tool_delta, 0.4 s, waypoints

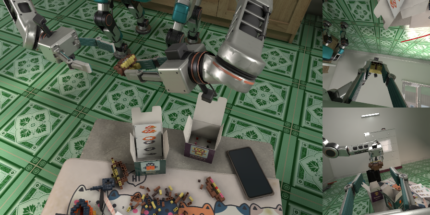R -173 454 554, 85 -12 -52, -52 0 -85, 86. L -61 436 483, -73 47 50, -57 -1 -82, 34. Camera 748, -1 77 64, 100 1 0

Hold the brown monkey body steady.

R500500500 L491499512495488496497
